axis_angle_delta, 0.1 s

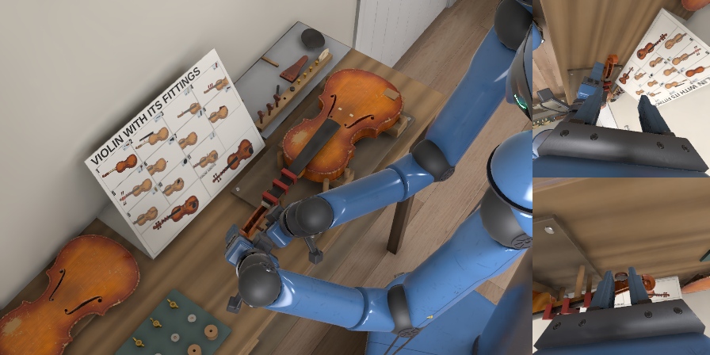R 523 63 909, 50 -22 -84, 42 91 1, 26. L 537 181 1062, 30 -71 -64, 84 -12 53, 63. Base. Camera 309 905 2378, 14 -55 -82, -98 -22 -2

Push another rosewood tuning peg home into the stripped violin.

right position: -0.9 0.2 1.9; rotation: 0.97 0.23 0.00 0.5; gripper: 3.1
left position: 0.0 0.0 0.0
base: 0.0 0.0 0.0
